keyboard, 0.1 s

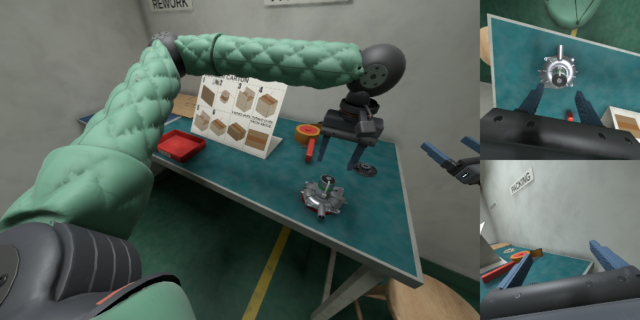R 597 276 422, -10 -13 99, 99 -10 9, 110. L 246 280 353, 0 100 0, -85 0 52, 60. Base. Head 31 38. Camera 435, 0 62 79, 100 1 0

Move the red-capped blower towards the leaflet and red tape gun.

L> f10 s1
